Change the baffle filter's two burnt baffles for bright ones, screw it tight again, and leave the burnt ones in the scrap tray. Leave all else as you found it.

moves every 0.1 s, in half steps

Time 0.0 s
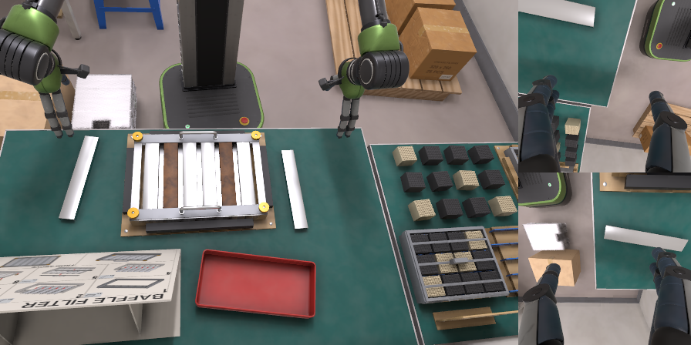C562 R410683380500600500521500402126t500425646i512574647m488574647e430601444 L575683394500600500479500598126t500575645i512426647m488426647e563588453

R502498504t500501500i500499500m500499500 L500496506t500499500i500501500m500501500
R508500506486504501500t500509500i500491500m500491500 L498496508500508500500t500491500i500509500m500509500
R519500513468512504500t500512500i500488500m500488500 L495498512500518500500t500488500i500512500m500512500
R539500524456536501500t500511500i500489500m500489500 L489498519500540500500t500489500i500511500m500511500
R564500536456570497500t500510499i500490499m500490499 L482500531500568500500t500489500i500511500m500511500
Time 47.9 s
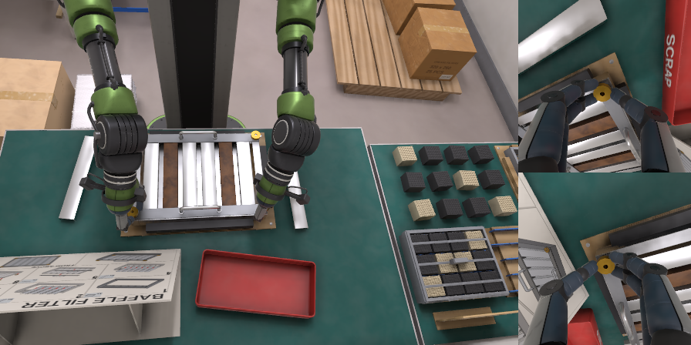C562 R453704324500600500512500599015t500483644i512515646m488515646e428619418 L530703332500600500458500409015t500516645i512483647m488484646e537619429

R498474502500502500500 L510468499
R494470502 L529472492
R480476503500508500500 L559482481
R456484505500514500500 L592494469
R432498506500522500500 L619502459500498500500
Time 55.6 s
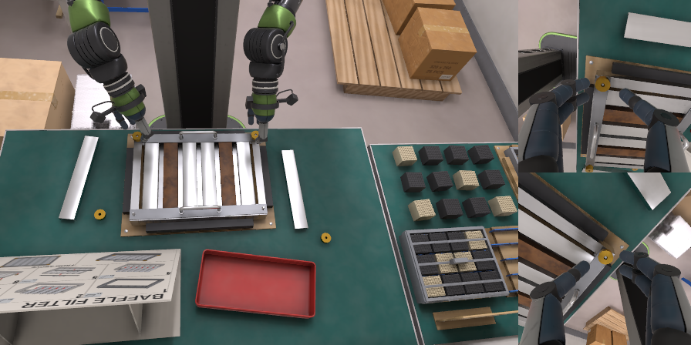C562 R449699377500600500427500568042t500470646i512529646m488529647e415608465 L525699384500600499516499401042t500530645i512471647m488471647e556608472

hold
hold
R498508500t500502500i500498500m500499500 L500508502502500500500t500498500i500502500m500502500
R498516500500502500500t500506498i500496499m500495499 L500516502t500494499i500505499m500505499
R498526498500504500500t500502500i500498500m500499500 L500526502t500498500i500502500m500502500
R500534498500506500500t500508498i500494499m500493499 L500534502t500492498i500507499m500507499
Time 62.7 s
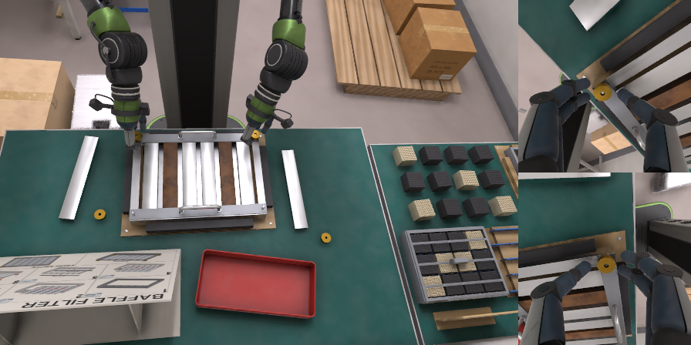C562 R448705376500600500498500600040t500472645i512530646m488527646e401610455 L525705384500600501443500418038t500527645i512472647m488472647e539609475

Li500501500
hold
hold
R500496500502532500500 L500498502500530498500
R500494502502566500500 L500494502500566498500
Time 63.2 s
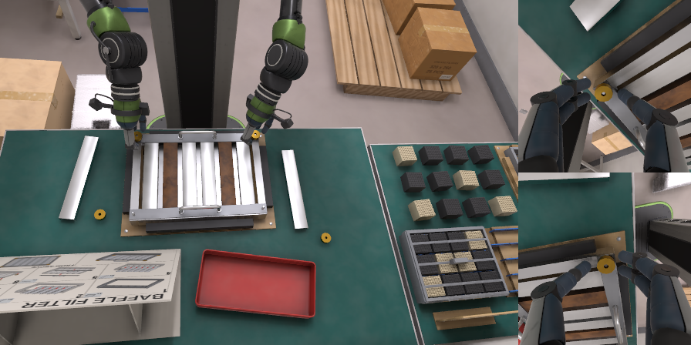C562 R448705377500600500502500600038t500472645i512527646m488527646e401610454 L525705385500600501440501420038t500527645i512472647m488472647e538609474

R500492500500602500500 L498492500500602500500
R498494498500624502500 L498492500500624502500
R498496498500638502500 L498496498500638502500
R498498498500642502500 L498498500502644502500
R500498500500644502500 L500498500502646502500
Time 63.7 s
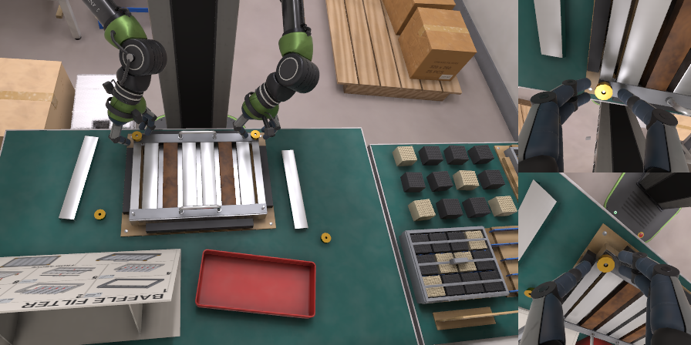C562 R447705377502600500575499567038t500472645i512527646m488527646e404614444 L525705385502600499401502490038t500527645i512473647m488472647e533613465

R500498502502646502500 L502498502502646502500
R500498504502646502500 L502498504504646502500
R500498504504646502500 L502498504504644500500
R500498504504646500500 L502498504504644498500
R500498502502646500500 L502500502502646498500
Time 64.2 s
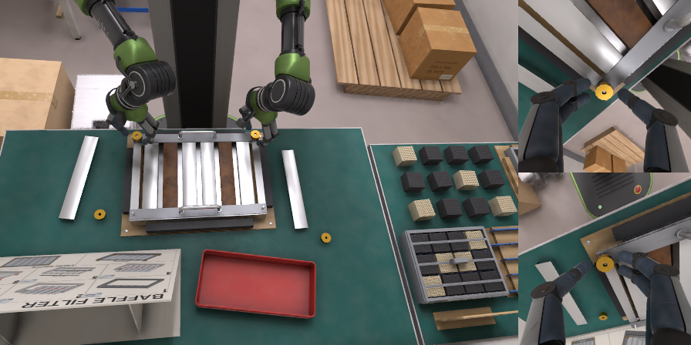C562 R448704377501600498596499471038t500472645i512527646m488527646e415617437 L525704385500600498439502580038t500527645i512473647m488472647e537617452

R500500504500646496500 L502500502498646498500
R502498502498644496500 L502500504494646498500
R500498504500646498500 L500498502498644498500
R502498502506646500500 L500498502502646496500
R502498502508646500500 L500498500506644496500
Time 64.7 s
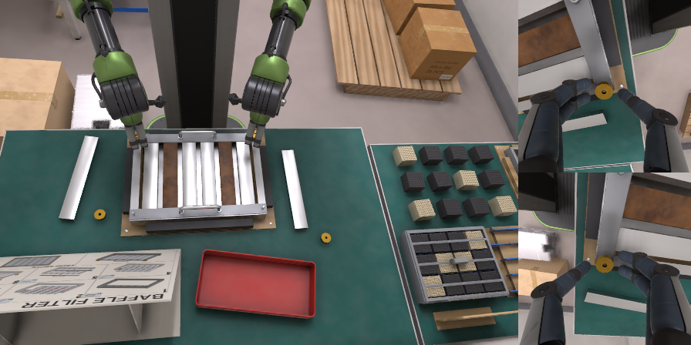C562 R448704377500600497525497403038t500472645i512527646m488527646e420618436 L525705385499600496537504593038t500527645i512473647m488472647e541618448

R502498500506644498500 L502498500506644496500
R500498500504644498500 L502498500504644496500
R500498502502644498500 L502498500502646498500
R502498502502646498500 L500498502500646498500
R502498502500646500500 L502500502500646498500
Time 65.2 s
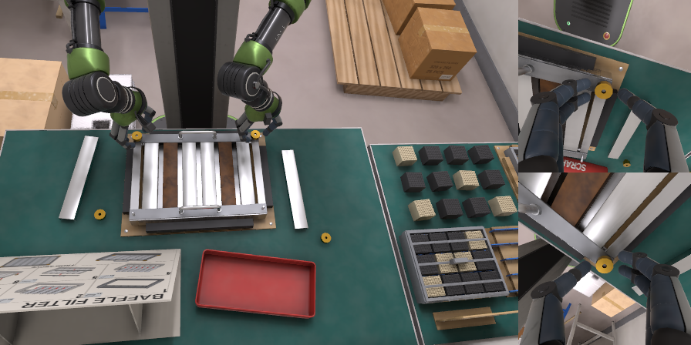C562 R448704377500600500439500421038t500472645i512527646m488527646e423617443 L526705385499600500596501528038t500527645i512473647m488472647e548617452

R502498500500646500500 L500498502498646500500
R500500502500644500500t500503500i500497500m500496500 L500500500498646500500t500497501i500504500m500504500
R500500500500644498500t500504500i500496500m500495500 L498500500498646500500t500496501i500505500m500505500
R498502500498644498500 L498502500498642500500t500496500i500505500m500505500
R498504500498636500500t500504500i500496500m500495500 L498504502498634500500t500495500i500505500m500505500
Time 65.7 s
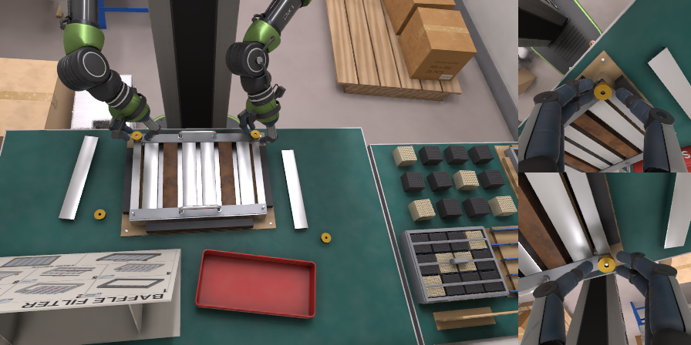C562 R448705377500600502402499521032t500475645i512524646m488523646e423612457 L525705385500600502566502425031t500524646i512477647m488476647e556612462

R498506500498620500500t500504500i500496500m500495500 L498506500498620502500t500494500i500505500m500505500
R500504500496584500500m500495500 L498504500496584502500i500505500m500505500
Rt500504500i500496500m500495500 L500502498496546502500t500495500i500505500m500505500
R500500498496518500500i500496500m500495500 Lt500500499i500505500m500505500
R500500498t500504500m500495500 Lt500501500i500505500m500505500
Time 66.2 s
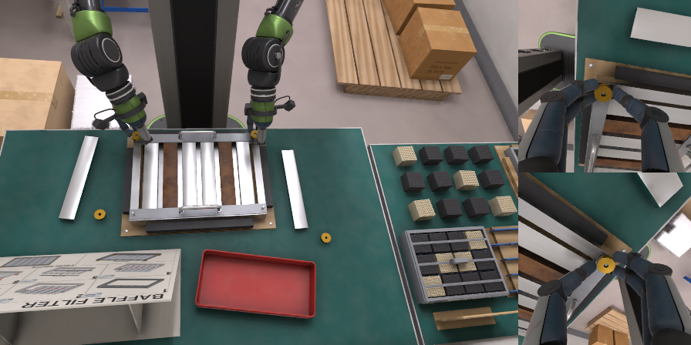C562 R448705377501600501429500570021t500480645i512519646m488517647e416609462 L525706385500600501516501401019t500519646i512483647m488482647e555609470

Rt500504501i500496501m500499500 Li500505500m500500499
Ri500501501 Lt500497499i500502499m500502499
Rt500503499i500497499m500495498 Lt500490497i500506498m500507498
R500502500500486500500t500508496i500493497m500490497 L500500498500486500500t500485494i500510495m500511496
R500502500500456500500t500509495i500491496m500489496 L500500500500456500500t500489496i500508497m500509497
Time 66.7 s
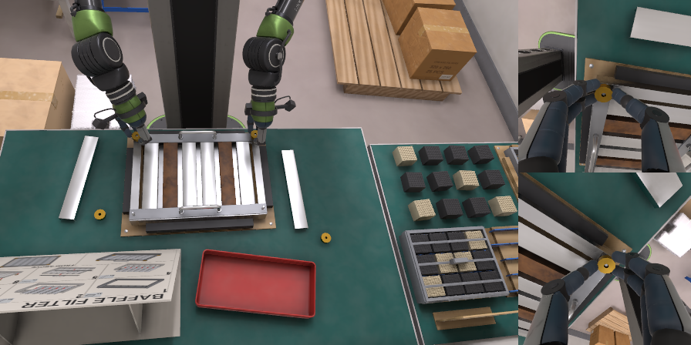C562 R448705377500600500429500570018t500483646i512519647m488517647e416609462 L525706385500600501516501401016t500518645i512485647m488483647e555609470

R500500500500422500500t500510496i500490497m500489497 L500498500500422500500i500509497m500510497
R502498500498390500500t500511496 L502498500500390500500t500489496m500510497
R502498500498370498500t500513495m500489496 L502498500500372500500t500487495i500510496m500511496
R502498500500360498500t500514495i500490497m500488496 L502498500500362498500t500486495i500511496m500512496
R500498500500356498500t500514494i500489496m500487495 L500498500500358498500t500485494m500513495
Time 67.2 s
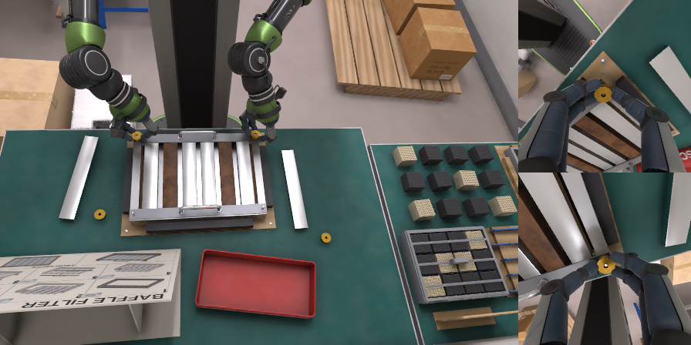C562 R448706377499600500400499505015t500484644i512516646m488515647e423613456 L526706385498600501578502437014t500517645i512486646m488484646e556613460

R500498500502356498500 L500498502500356498500i500512495
R500498500502354498500 L500498502500356498500t500486494
R500498500502354500500 L500498502502356498500
R500498500502354500500 L500498500502356498500
R500498500502356500500 L500498500502356500500
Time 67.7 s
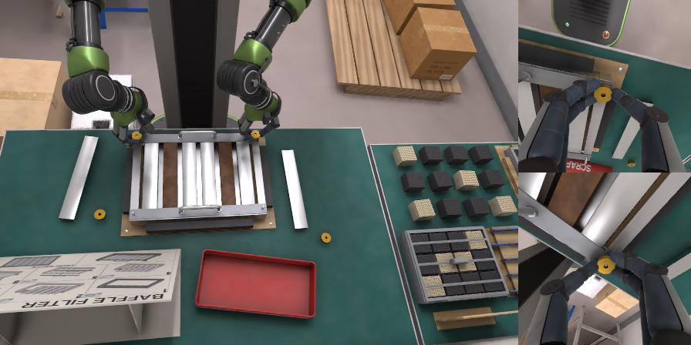C562 R448705377500600499443499418014t500484644i512516646m488514647e423617442 L525706385499600499595501532014t500516645i512486646m488484646e547617451

R500500500502356500500 L500498502502356500500
R500498500498356500500 L500498502500356504500
R500498500498354502500 L500498500500356504500
R500498500500354502500 L500498500502354502500
R500498500502354504500 L500498500504354500500
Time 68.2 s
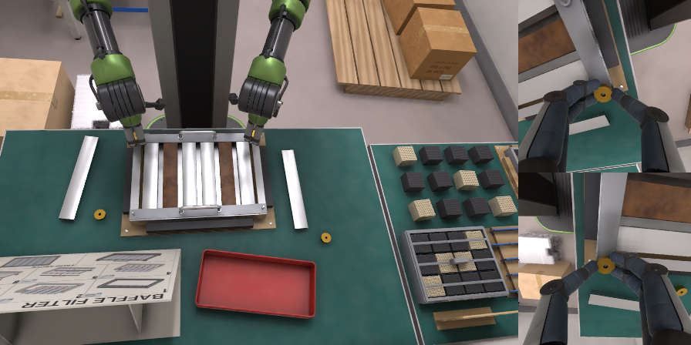C562 R448705377501600498538498408014t500483644i512515646m488514646e420618435 L525706385500600497523503597014t500516645i512486646m488484646e541618448

R500498498502354504500 L500498500504354500500
R500500498502354504500 L500498500502354502500
R500498498502354504500 L500498500500354502500
R500498498500354502500 L500498500500354502500
R500498498498354502500 L500498500500354502500
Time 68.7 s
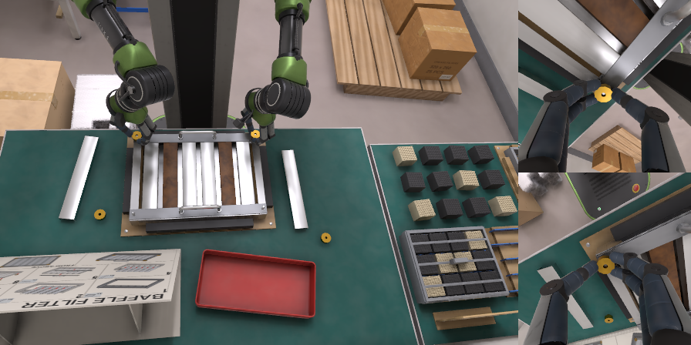C562 R447705377501600500599499484014t500483644i512515646m488514646e415617437 L525706385502600499430501571014t500517645i512486646m488485646e537617453

R500498498498356502500 L500498500500354502500
R500498498498356502500t500510497i500494498m500491497 L500498500498354502500
R502498498498356500500i500493498 L500498500498354502500
R502498500498356500500i500494498m500492497 L500498500498354502500
R502500500498362500500 L500498500498360502500
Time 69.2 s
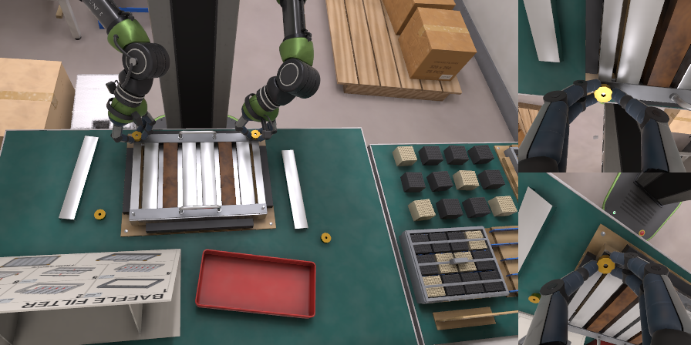C562 R448705377501600501566499575015t500483645i512516646m488514646e404614445 L525706385501600501402502479014t500517645i512486646m488485646e533613465

R502500500496376500500t500511496i500492497m500491497 L502498500498372500500
R502498500496396500500t500506498i500496499m500495499 L500498500496394500500t500492498i500506498m500507498
R500498500496424500500t500501500i500499500m500499500 L500498500496422500500t500499500i500501500m500501500
R500498498496450500500t500498500i500501500m500501500 L500498500494448502500t500501500i500499500m500499500
Rt500497500i500503500m500502500 Lt500502500i500498500m500497500
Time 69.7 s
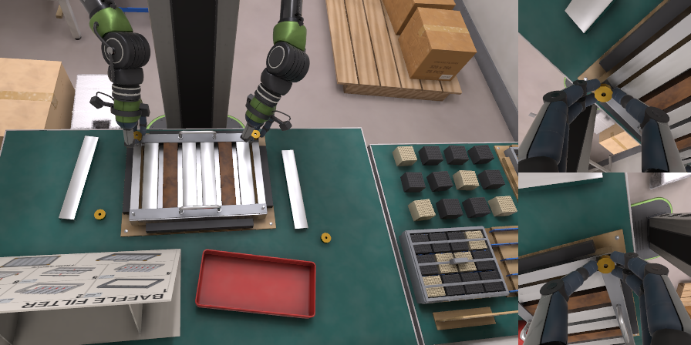C562 R448705376500600500503500600017t500482645i512517647m488515647e401610454 L525705385500600502438502421017t500518645i512485647m488484647e538609474

R500500498498488498500t500496500i500504500m500504500 Lt500503500i500496500m500496500
Rt500493500i500507500m500510500 Lt500507500i500491500m500492500
Rt500492500i500510500m500513499 Lt500510500i500487500m500491500
Ri500507500m500510499 Lt500507500
Ri500503500m500504500 Li500495500
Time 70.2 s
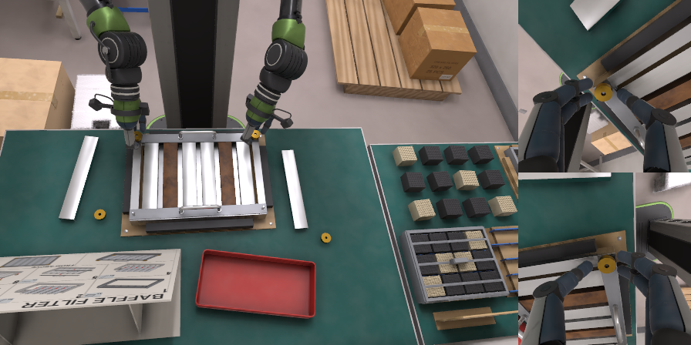C562 R448705376501600499498501600036t500473645i512527647m488527646e401610455 L525705385500600500443500418036t500528645i512473647m488475647e539609475

hold
R500500502 Li500501500
R502500502
hold
R500500502
hold
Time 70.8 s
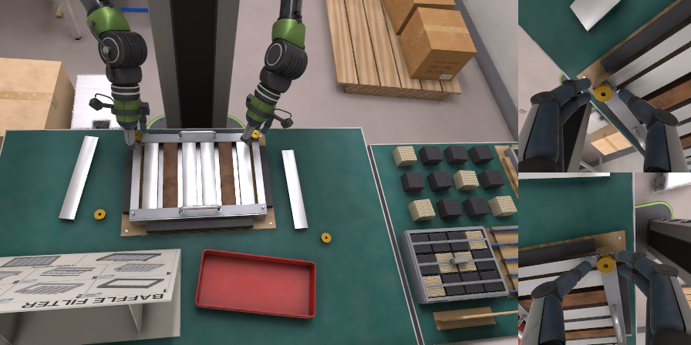C562 R448705377501600499498501600038t500472645i512527647m488527647e401609455 L525705385500600500443500418038t500528645i512473647m488473647e539609475

hold
R500496500502530500500 L500496502502530500500
R500494500502566500500 L500494502502564498500
R500494500502602500500 L500492500500602500500
R498494498500624502500 L498494500500624500500
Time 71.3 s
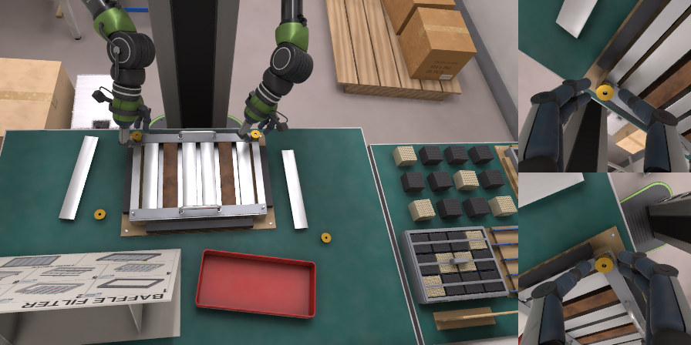C562 R448705377501600501534499594038t500472645i512527647m488527647e400611451 L525705385502600501417502444038t500528645i512473647m488473647e535610472

R498496498500638502500 L498496498500638502500
R500496498500644504500 L498498500502644502500
R500498500502646504500 L500498502502646502500
R500498502502646502500 L502498504504646502500
R500498504502646502500 L502498504504646502500
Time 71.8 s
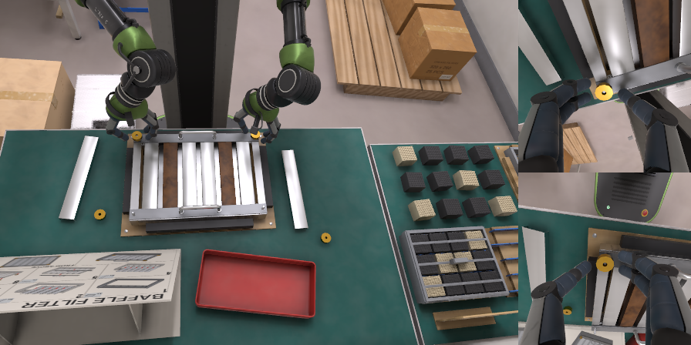C562 R448704377501600499598499521038t500472645i512527647m488527647e409616440 L525704385501600498408502540038t500528645i512473647m488473647e534615460

R500498504502644502500 L502498504504646500500
R500498504504644500500 L500498502504646500500
R500500504502644498500 L500500502502644498500
R500500504500646496500 L502500502498644498500
R500498502498646496500 L502500504494644498500
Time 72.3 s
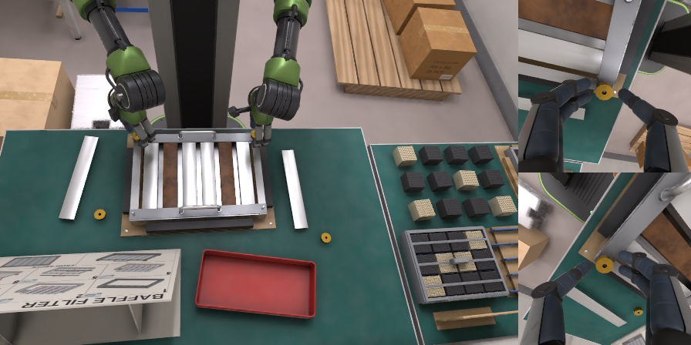C562 R448704377501600497569497428038t500472645i512527647m488527647e418618436 L525705385500600497486503599038t500528645i512473647m488473647e539618449

R500498502502646498500 L502498502498646498500
R502498502506646500500 L502498502502646496500
R502498502508646500500 L502498502506646496500
R502498500506644500500 L500498500506644496500
R502498502504644498500 L500498500504644496500
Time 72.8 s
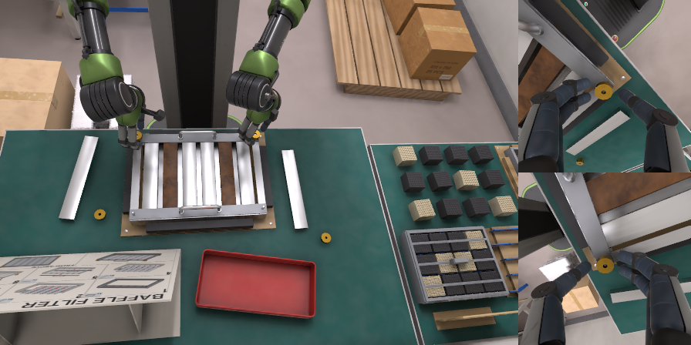C562 R448704377499600499475499403038t500472645i512527647m488527647e422618437 L526704385499600499577502564038t500528645i512473647m488473647e543618448

R502498502502644498500 L500498500500644498500
R500498502502646498500 L502498502500646498500
R500498502502646500500 L502500502500646498500
R500498500500646500500 L502498502498646498500
R502500500500646500500t500503501i500496500m500495500 L500500500498646500500t500496500i500504500m500504500
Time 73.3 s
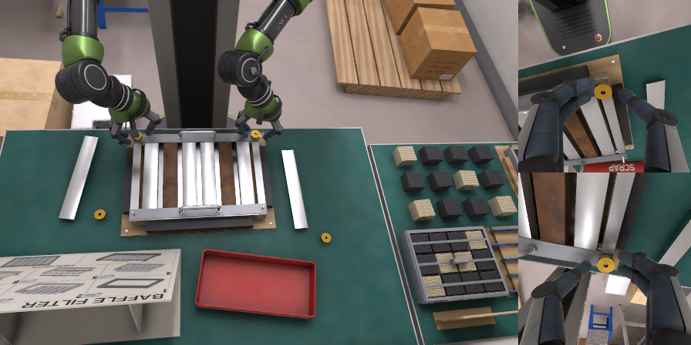C562 R448704377499600501404499471038t500472645i512527647m488527647e424615449 L526704385499600501594501467038t500528645i512473647m488473647e552615455

R500500500498646500500t500504501i500495500 L498500500498646500500i500505500m500505500
R500502500498644500500i500495500m500494500 L498502500498644500500t500496500i500505500m500505500
R498504502498634500500t500505500i500495500m500494500 L498504502498634500500t500496500i500505500m500505500
R498506500496620500500t500506500i500495500m500494500 L498506502498620502500t500496500i500505500m500505500
R498504500496584498500t500506500i500495500m500494500 L498504500498584502500t500496500i500505500m500505500
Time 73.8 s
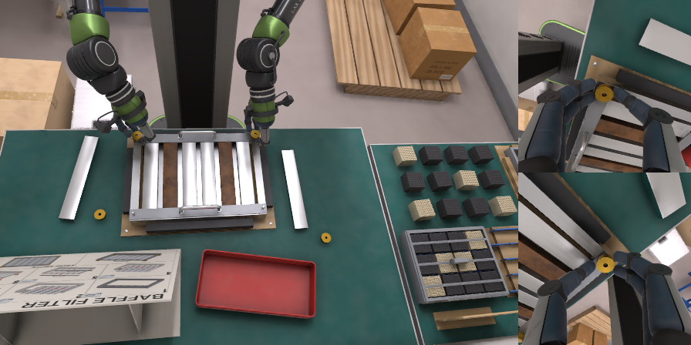C562 R448705377499600502421498561023t500479646i512520647m488519647e419610461 L525705385500600502529502404025t500522645i512480647m488480647e557610467

Rt500506500i500495500m500494500 L500502498496546502500t500496500i500505500m500505500
R500500496496518500500t500506500i500495500m500494500 L500500496t500496500i500505500m500505500
Rt500501500i500499500m500494500 L500500498t500496500i500505500m500505500
Rt500506497i500496498m500496498 Lt500501500i500505500m500501500
Rt500512495i500491497m500491496 Lt500498499i500503499m500503499
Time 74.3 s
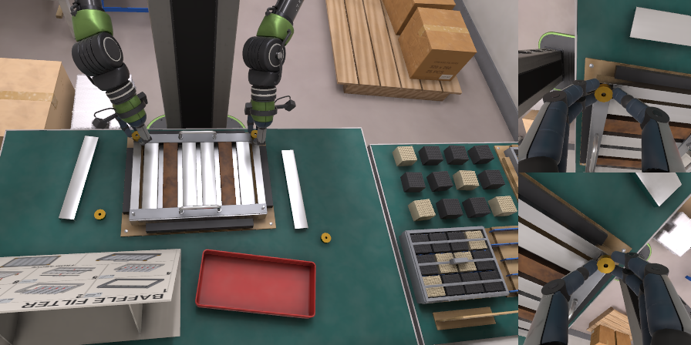C562 R448705377500600500429500571016t500483646i512517647m488515647e415609462 L525705385500600501516501401018t500519646i512485647m488483647e555609470

Rt500517492i500487495m500487494 Lt500491497i500507497m500508497
R500500500500486500500t500511496i500491497m500491496 L500500498500486500500t500485494i500510495m500512495
R500500500500456500500 L500500500500456500500t500489496i500508497m500510497
R500498500500422500500t500511496i500491497 L500500500500422500500i500507497
R500498500500390500500 L502498500500390500500i500508497m500509496
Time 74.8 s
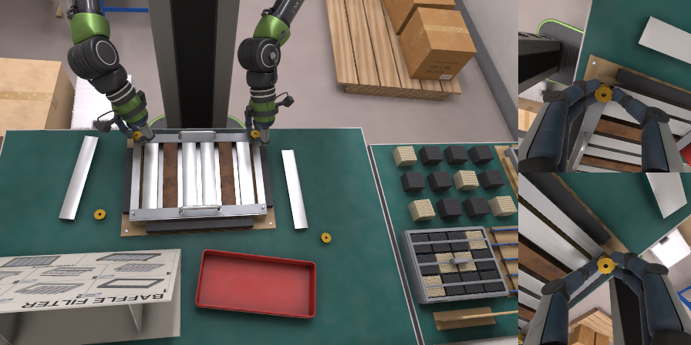C562 R448705377499600501413499550015t500483645i512516646m488514646e418610461 L525706385499600501541501409015t500517645i512486646m488485647e557610468

R502498500500370498500t500513494i500490496m500490496 L502498500500370500500t500488496i500509497m500510496
R502498500500360498500t500515494i500489496m500489496 L502498500500360498500t500487494i500510496m500512495
R500498500500356496500i500488496m500488496 L500498500500358498500t500486494m500513495
R500498500500354498500m500488495 L500498502500356498500i500511496
R500498500502354498500 L500498502502356498500t500487495
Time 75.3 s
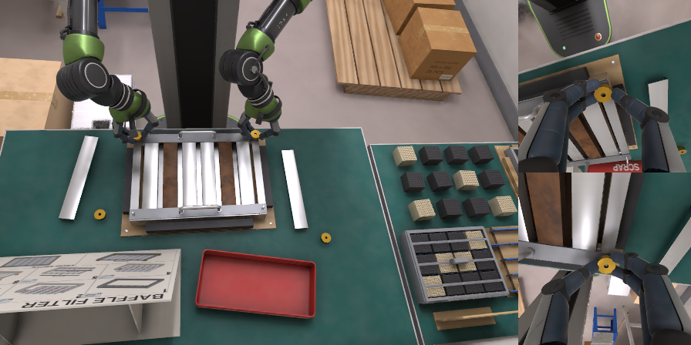C562 R448705378499600499410499456014t500484645i512516646m488515646e423615450 L526706385498600499598502483014t500517644i512486646m488485646e553615456

R500498500502354500500 L500498502502356498500
R500498500502356500500 L500498502504356498500
R500498500502356500500 L500498502502356498500
R500498500502356500500 L500498502502356500500
R500498500498354502500 L500498502498356504500
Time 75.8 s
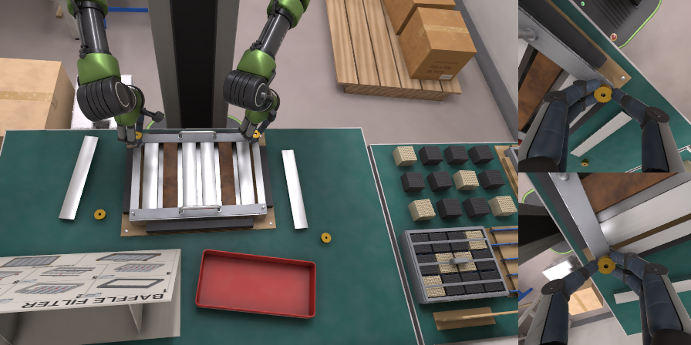C562 R448705378500600498489499401014t500484645i512516646m488514646e422618438 L525705385500600498567502574014t500517644i512486646m488485646e544618448

R500498500498354502500 L500498502498356504500
R500498500500354502500 L500498500502356502500
R502498500504354504500 L500498500506354502500
R502498498504354504500 L500498500506354502500
R502498498502354504500 L498498500504354502500
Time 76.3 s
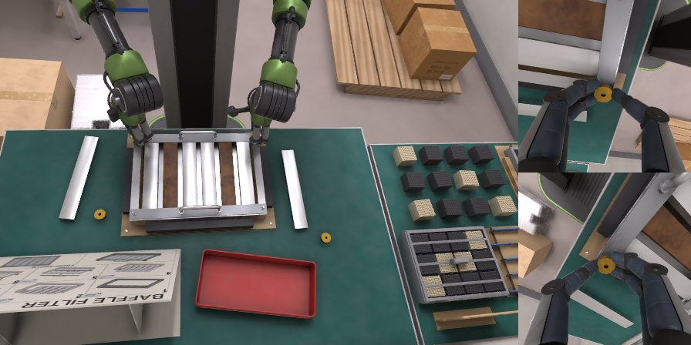C562 R447705377501600499578499438014t500484645i512516646m488514646e419618435 L525705385501600499473501596014t500517644i512486646m488485646e539618448

R502498500500354504500 L498498500502354502500
R502498500500354502500 L498498502500354502500
R502498500500354502500 L498498500498354502500
R502498500500354502500 L500498500498354502500
R502498500498354502500 L500498500498354502500
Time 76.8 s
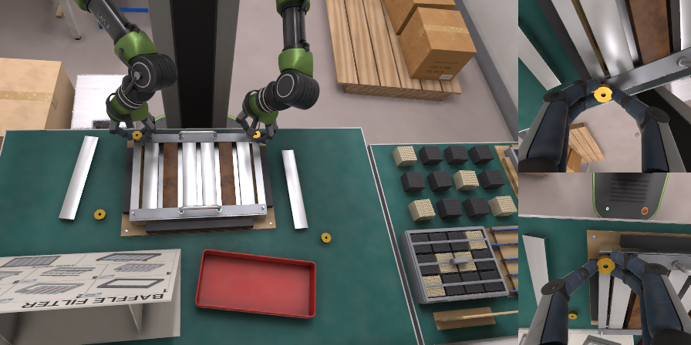C562 R448705377500600501594499533014t500484645i512516646m488514646e410616439 L525705385502600500404502529014t500517644i512486646m488485646e535616457

R502498500498354500500 L500498500498354502500
R502498500498354500500 L500498500498354502500
R502498502496360500500 L500498500498360502500
R502498502496372500500 L500498502498372502500
R500498502496394500500t500508497i500493498m500494498 L500498502496394502500t500493498i500506498m500507498
